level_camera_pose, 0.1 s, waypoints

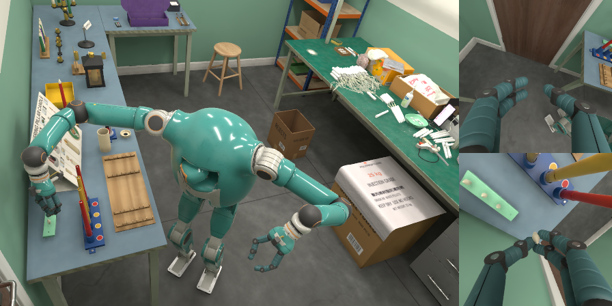R -513 1075 749, 9 97 -23, 89 -18 -41, 0, tips 0 -9 145, 12 12 147, -12 2 144. L 228 983 558, -61 73 -31, -57 -14 81, 24, tips 0 21 145, 12 -20 146, -12 -20 146. Base. Camera 1260, 10 67 73, 99 -14 0
R372769437509597477589482459000t500500500i500500500m500500500 L557746389439573469443486581024t500500500i500500500m500500500 B500500500

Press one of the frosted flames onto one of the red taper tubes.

R389744435510597477589481459000t500507497i500489496 L557746389439572468442486580023m500501499
